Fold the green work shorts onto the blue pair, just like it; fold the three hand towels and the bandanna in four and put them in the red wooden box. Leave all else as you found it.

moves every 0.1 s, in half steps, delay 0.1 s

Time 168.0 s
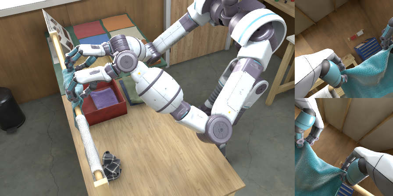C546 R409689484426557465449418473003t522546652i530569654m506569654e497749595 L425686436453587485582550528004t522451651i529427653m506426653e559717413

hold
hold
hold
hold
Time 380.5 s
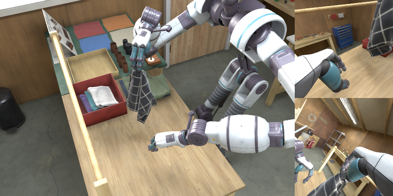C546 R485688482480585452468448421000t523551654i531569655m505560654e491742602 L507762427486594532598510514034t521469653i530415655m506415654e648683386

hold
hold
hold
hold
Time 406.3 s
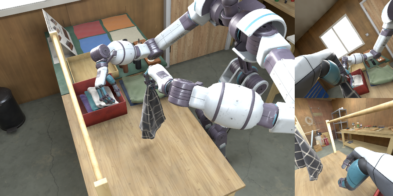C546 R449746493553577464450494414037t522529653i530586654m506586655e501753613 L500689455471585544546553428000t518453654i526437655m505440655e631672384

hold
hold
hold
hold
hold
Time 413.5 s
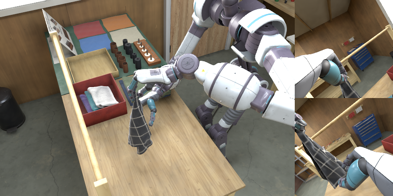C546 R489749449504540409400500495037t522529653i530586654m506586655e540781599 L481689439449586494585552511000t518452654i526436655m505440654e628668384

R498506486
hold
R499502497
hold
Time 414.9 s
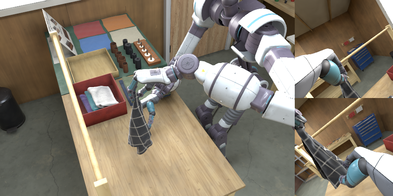C546 R489750447504540409400500496017t522540653i530578654m506575655e540781597 L481689439449586494585552511000t518452654i526436655m505440654e628668384

Rt499505500i500496500m500494500
Rt500505500i500496500m500494500
Rt500505500i500495500m500494500
Rt500505499i500495500
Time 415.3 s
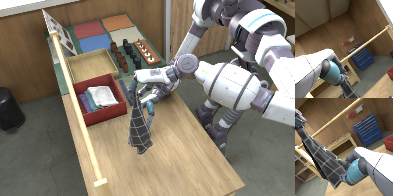C546 R489750447504540409400500496004t521546654i530573655m506567655e540781597 L481689439449586494585552511000t518452654i526436655m505440654e628668384

Rt500505500i500495500
Rt500505500i500495500m500496499
Ri500495500
Rt500506499i500493499m500496499
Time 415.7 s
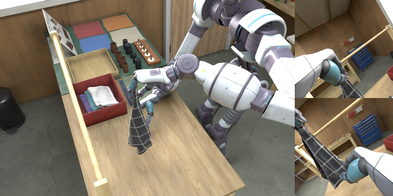C546 R489750447504540409400500496000t521549654i530569655m506564655e540781597 L481689439449586494585552511000t518452654i526436655m505440654e628668384

Rt500503499i500492499
Rt501513496i499492497m500495498
Rt502523492i499486494m501492496
Rt503532487i499481491m501490494
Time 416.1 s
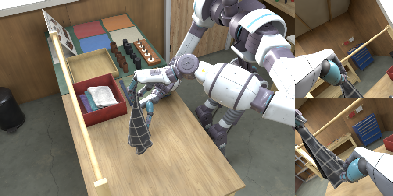C546 R489750447504540409400500496000t521548655i530566656m506563655e540781597 L481689439449586494585552511000t518452654i526436655m505440654e628668384

hold
Rt504529488
Ri496485493
hold
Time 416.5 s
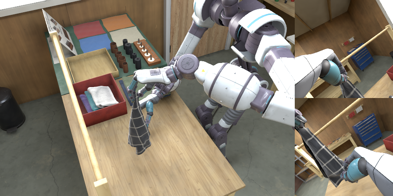C546 R489750447504540409400500496000t520551654i534563654m505563655e540781597 L481689439449586494585552511000t518452654i526436655m505440654e628668384

hold
Ri497484493
hold
hold
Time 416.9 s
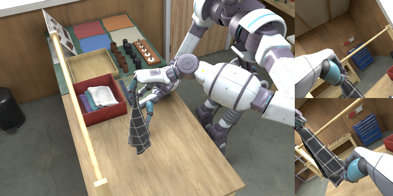C546 R489750447504540409400500496000t519552653i531563654m505563655e540781597 L481689439449586494585552511000t518452654i526436655m505440654e628668384

hold
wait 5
R495498509505500503500 L499502497
R488496519509498505500 L497506496503498499500
R477494531512498506500 L495512493505498498500
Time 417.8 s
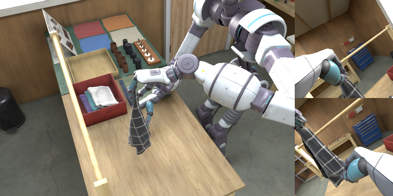C546 R488750448504542409400499496000t519552653i530563654m505563655e538780598 L481690439449586494585552511000t518452654i526436655m505440654e628668384

R472494537517496506500e449476534 L493516492506498496500
R470492541519496507500e441468537 L492516489506498496500
R469490538520494508500 L492516489505496498500
R469490538520494508500 L492518489505496498500
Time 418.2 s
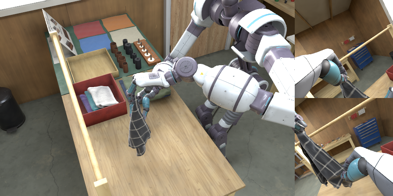C546 R482749456503552415400495493000t519552653i530564654m505563655e528775605 L479693437450587497586550515000t518452654i526436655m505440654e628669384

R467488537520494508500 L492520489507498499500
R468486535520496510500 L490520488508498497500
R467486533521496511500 L490520488508496497500
R468486531522494509500e446458522 L490520488506496496500
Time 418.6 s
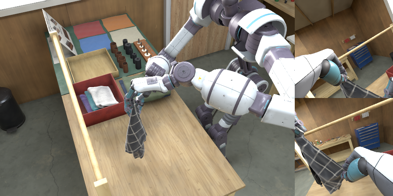C546 R477747462503562422401490489000t519552653i530564654m505563655e520770609 L478696436451587500586548518000t518452654i526436655m505440654e628669383

R468486531522494509500e444456521 L490522488505498498500
R470484527522496509500e449456516 L490522488507498499500
R472486524522496509500 L491524486508496497500
R470482518522494509500 L491520486508496497500
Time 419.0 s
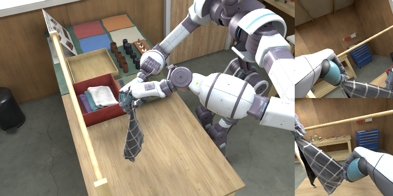C546 R469745470500575434403485483000t519552653i530564654m505563655e508760613 L476701433453588504586545523000t518452654i526436655m505440654e627671383

R473486518522496509500 L491524486508498497500
R472484515520498510500 L490524488507498499500
R472482515519498512500 L491524486507496499500
R472482515520498513500 L491524486507496499500
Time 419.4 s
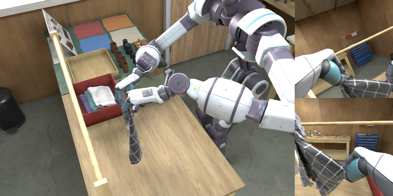C546 R463742473496583445404481478000t519552653i530564655m505563655e501753613 L474706431454588508586543527000t518452654i526436655m505440654e626672383

R473480513520500513500 L489524486507498499500
R472478510520500513500 L489526486507498499500
R471476508520500513500e463458490 L490526484508498497500
R470476510520500513500 L490524484508498497500
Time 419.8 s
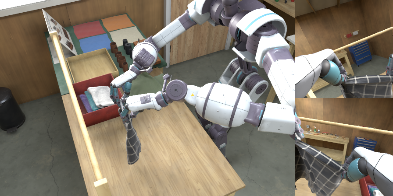C546 R458739476489589455406476475000t519552653i530564655m505563655e496748612 L472711428454588511586541530000t518452654i526436655m505440654e625673383

R471476508520500513500 L489526483505496498500
R470474507520500513500 L490528484505496498500
R470472505520500513500 L491528482507498499500
R470474505520500513500 L490526479507498499500
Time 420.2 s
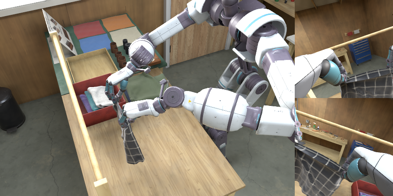C546 R451733478479593469409470471000t519552653i530564655m505563655e488738608 L469717426455588515586538534000t519453654i526436655m505440654e624675383

R471474503520500513500 L490528479508496497500
R472474501519500512500 L490526479
R472476501517500511500 L492526480504498497500
R477480502514500507500 L496520482503498499500
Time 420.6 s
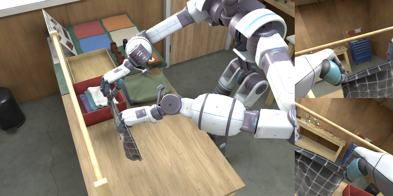C546 R446728478471594481412467466000t520552653i530564655m505563655e484731603 L467722424455587520586535538000t521453654i526436655m505442654e622677384

R483484502511500505500 L498514481503498499500
Lt502471488
R494496508 L504504488
hold
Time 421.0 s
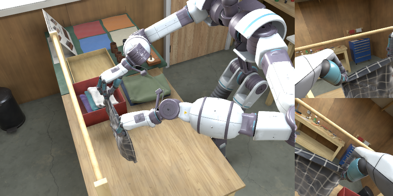C546 R444726477468594487413466464000t520552653i530564655m505563655e482728601 L466724422455587522585534540000t523453654i526436655m505442653e622678384

hold
hold
hold
hold
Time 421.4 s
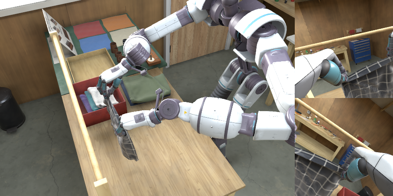C546 R444725477468594487413466464000t520552653i530564655m505563655e482728601 L466724423455587522585534540000t523453654i526436655m505442653e621678384

hold
hold
hold
hold
